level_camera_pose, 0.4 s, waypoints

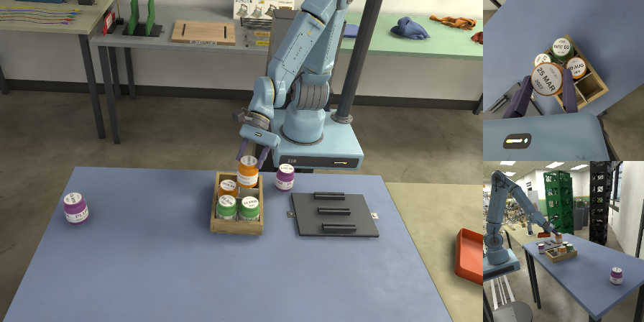R 47 627 797, -34 69 -64, -88 0 47, 47. Camera 803, 5 63 78, 100 -7 0
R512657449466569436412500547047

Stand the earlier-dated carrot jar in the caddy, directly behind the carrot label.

R514657449467569435411500545038
